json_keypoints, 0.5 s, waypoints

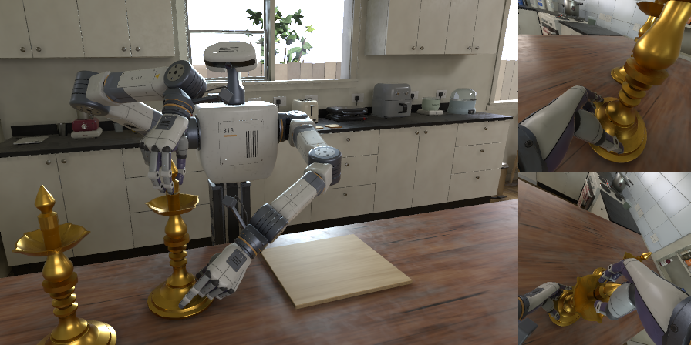R 609 -267 275, -1 0 -100, 81 -58 0, 34, tips 14 22 124, 24 71 126, 5 70 125, -10 42 58, -22 41 52. L 622 -243 29, -34 -65 -68, -89 46 0, 64, tips 18 6 125, 16 -101 125, 6 -45 64, -10 -43 57, -22 -41 52. Base. Camera 1337 -302 505, -92 28 -29, 29 96 -2
{"right": {"points": [610.1, -266.5, 395.4, 587.6, -251.3, 275.4, 631.3, -282.7, 275.3], "thumb": [13.8, 21.8, 124.2], "index": [24.4, 71.3, 125.9], "middle": [5.5, 70.0, 125.0], "ring": [-10.3, 41.7, 57.8], "little": [-22.2, 40.8, 52.1]}, "left": {"points": [662.7, -164.5, 110.3, 585.1, -223.6, 28.7, 659.8, -262.3, 29.1], "thumb": [18.3, 6.2, 125.0], "index": [16.3, -100.6, 125.5], "middle": [6.1, -45.2, 63.7], "ring": [-10.2, -42.7, 56.7], "little": [-21.8, -41.4, 51.7]}, "base": [0.0, 0.0, 0.000]}

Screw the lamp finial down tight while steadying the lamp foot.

{"right": {"points": [610.5, -267.9, 394.4, 585.7, -281.3, 274.5, 635.3, -256.2, 274.3], "thumb": [15.2, 21.5, 124.1], "index": [23.6, 71.8, 124.9], "middle": [6.5, 72.0, 125.0], "ring": [-10.2, 40.8, 64.8], "little": [-21.2, 40.4, 58.4]}, "left": {"points": [662.3, -167.1, 104.7, 590.9, -228.7, 22.8, 652.1, -260.8, 22.7], "thumb": [15.0, -5.3, 127.1], "index": [15.0, -89.6, 128.4], "middle": [6.1, -45.2, 63.6], "ring": [-10.3, -42.9, 56.3], "little": [-21.4, -40.6, 52.5]}, "base": [-0.1, 0.0, 0.000]}
